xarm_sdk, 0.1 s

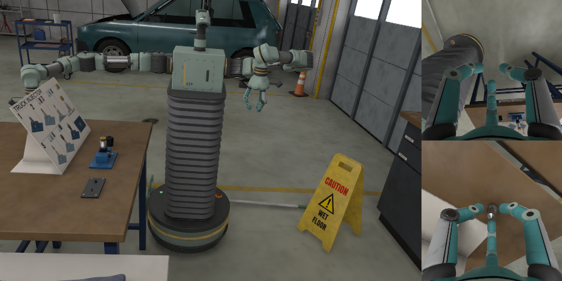R 362 -755 34, 11 1 -99, -99 -9 -11, 32, tips 0 -24 146, 21 12 146, -21 12 146. L 417 270 225, 0 1 -100, 90 45 0, 33, tips 0 24 146, 21 -12 147, -22 -13 147. Base. Camera 1850 2 711, -90 5 -42, 2 100 8
right.set_servo_cartesian([361.9, -755.2, 34.3, -173.9, 0.2, -84.6])
right.set_gripper_position(194)
right.move_thumb(0.0, -24.4, 146.1)
right.move_index(20.8, 12.0, 146.3)
right.move_middle(-20.9, 12.2, 146.0)
left.set_servo_cartesian([417.0, 270.0, 224.6, 180.0, -0.3, 116.5])
left.set_gripper_position(200)
left.move_thumb(0.0, 24.3, 146.2)
left.move_index(21.3, -12.5, 146.9)
left.move_middle(-21.8, -12.7, 146.8)
base.move(0.0, 0.0, 0.0)

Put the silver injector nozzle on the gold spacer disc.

right.set_servo_cartesian([362.1, -755.6, 19.3, -173.9, 0.1, -84.6])
right.set_gripper_position(199)
right.move_thumb(0.0, -24.7, 146.6)
right.move_index(21.8, 12.0, 146.2)
right.move_middle(-21.8, 12.2, 146.0)
left.set_servo_cartesian([417.0, 270.1, 224.5, 180.0, -0.3, 116.5])
left.set_gripper_position(202)
left.move_thumb(0.0, 24.4, 146.1)
left.move_index(21.2, -12.6, 147.0)
left.move_middle(-22.2, -12.8, 146.5)
base.move(0.1, 0.0, 0.0)
